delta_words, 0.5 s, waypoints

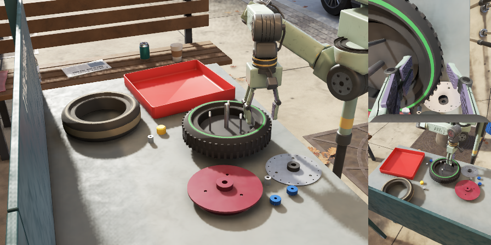R 192 583 1062, 0 100 0, 99 0 12, 62. Camera 1547, -2 49 87, 100 4 0

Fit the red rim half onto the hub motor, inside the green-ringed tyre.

R left 17 up 64 near 34 cw 15
